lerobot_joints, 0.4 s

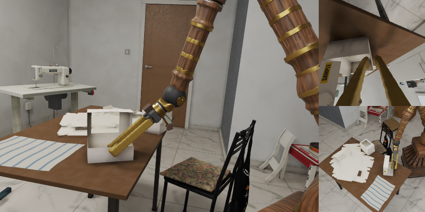R joints -24 28 135 -66 -39 22, 612 468 56, 20 71 -67, -96 27 0, 20. Camera -177 809 415, 81 -55 -20, -55 -83 7
{"j1.pos": -24.4, "j2.pos": 28.0, "j3.pos": 134.6, "j4.pos": -66.2, "j5.pos": -38.5, "j6.pos": 21.8, "grip.pos": 14}

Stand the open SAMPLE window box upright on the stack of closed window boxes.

{"j1.pos": -24.4, "j2.pos": 28.2, "j3.pos": 134.6, "j4.pos": -65.8, "j5.pos": -38.6, "j6.pos": 21.5, "grip.pos": 0}
